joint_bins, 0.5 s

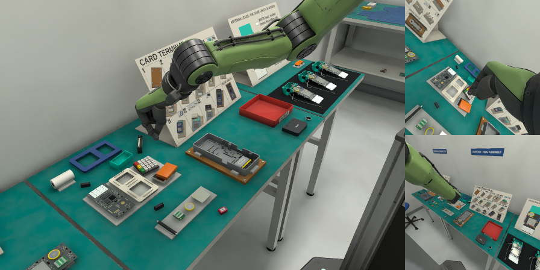R joints 8 34 87 -81 66, 472 -474 1014, -3 0 -100, 39 -92 -2, 0, tips 8 52 120, 18 44 122, 6 45 63, -10 43 55. Torso joints 942. Base. Camera 787 66 1443, -53 -63 -57, -76 65 0

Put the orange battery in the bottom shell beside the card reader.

116 131 111 178 153 0 126 110 134 125 143 133 128 127 135 128 127 134 128 128 128 128
